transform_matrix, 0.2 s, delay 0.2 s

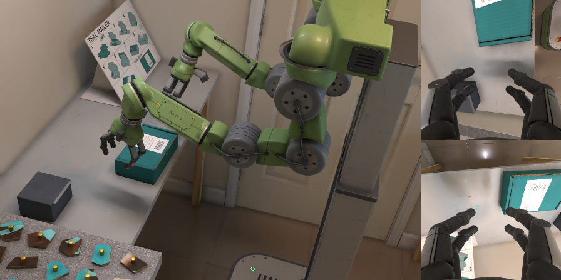R 539 -171 164, 29 13 -95, -2 99 13, 53, tips 18 -35 147, 18 34 147, -18 34 147, -18 -34 147. L 568 178 153, 27 -7 -96, -95 15 -28, 59, tips 18 37 146, 18 -38 146, -18 -38 147, -18 38 146. Base. Camera 17 1251 1135, 20 -77 -61, -95 -30 7
right matrix: -0.956 -0.016 0.294 0.539 0.024 0.991 0.132 -0.171 -0.294 0.133 -0.947 0.164; gripper: 0.053; thumb: 0.018 -0.035 0.147; index: 0.018 0.034 0.147; middle: -0.018 0.034 0.147; ring: -0.018 -0.034 0.147
left matrix: -0.160 -0.948 0.273 0.568 -0.987 0.147 -0.069 0.178 0.025 -0.281 -0.959 0.153; gripper: 0.059; thumb: 0.018 0.037 0.146; index: 0.018 -0.038 0.146; middle: -0.018 -0.038 0.147; ring: -0.018 0.038 0.146
base: 0.000 0.000 0.000

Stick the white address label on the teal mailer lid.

right matrix: -0.952 -0.019 0.306 0.540 0.025 0.990 0.141 -0.178 -0.306 0.142 -0.942 0.164; gripper: 0.060; thumb: 0.018 -0.038 0.147; index: 0.018 0.038 0.147; middle: -0.018 0.038 0.147; ring: -0.018 -0.038 0.147
left matrix: -0.160 -0.948 0.274 0.568 -0.987 0.147 -0.069 0.178 0.025 -0.281 -0.959 0.152; gripper: 0.060
